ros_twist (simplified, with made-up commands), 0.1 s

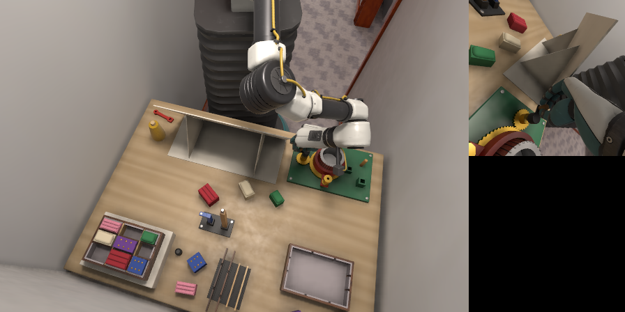R 146 -463 102, 2 25 -97, -96 27 5, 5, tips 15 35 124, 24 55 125, 6 55 124, -10 43 56, -22 42 51. Base. Camera -88 -905 953, 0 44 -90, 100 -2 -1

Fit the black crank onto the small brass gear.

twist: {linear: {x: 0.000, y: -0.002, z: -0.021}, angular: {x: 0.00, y: 0.00, z: 0.00}}
gripper: {position: 0.000}
thumb: {thumb_x: -0.006, thumb_y: -0.049, thumb_z: 0.030}
index: {index_x: 0.004, index_y: 0.015, index_z: 0.013}
middle: {middle_x: 0.001, middle_y: 0.038, middle_z: 0.027}
ring: {ring_x: 0.000, ring_y: 0.000, ring_z: 0.000}
little: {little_x: 0.000, little_y: 0.000, little_z: 0.000}
cmd_vel: {linear: {x: 0.000, y: 0.000}, angular: {z: 0.00}}
